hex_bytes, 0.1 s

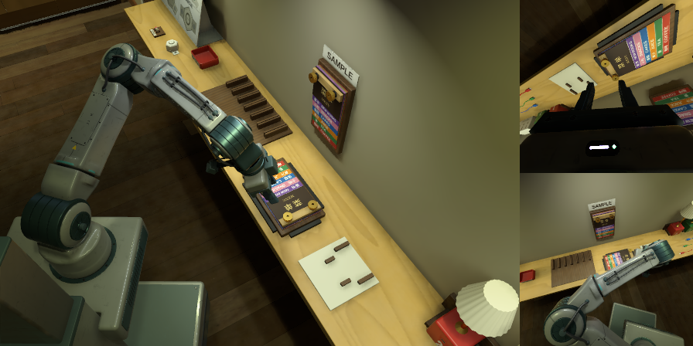R 19 803 571, 37 92 8, -8 -5 100, 44. Base. Camera 984, -1 79 61, 100 1 0

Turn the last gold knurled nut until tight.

done
